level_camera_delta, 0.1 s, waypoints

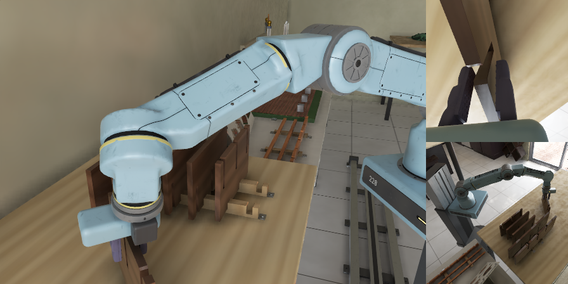R -113 366 454, -11 97 23, 90 0 43, 26. Base. Camera 482, 0 39 92, 100 0 0

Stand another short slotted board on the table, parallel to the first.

R503463501501501501500 B500500500
